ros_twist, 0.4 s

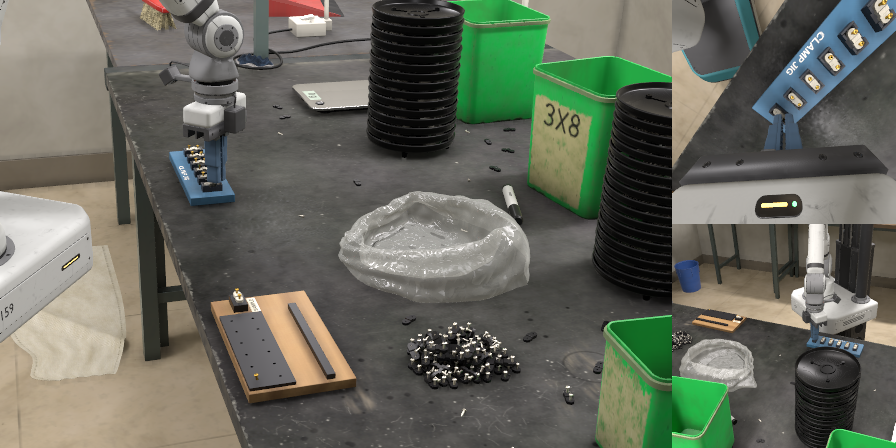R 310 323 803, 0 -1 -100, 13 99 -1, 4. Camera 919 -1003 1385, -27 87 -42, 95 31 3

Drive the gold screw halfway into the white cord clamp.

twist: {linear: {x: 0.000, y: 0.000, z: -0.001}, angular: {x: -0.01, y: -0.02, z: -2.09}}
gripper: {position: 0.000}
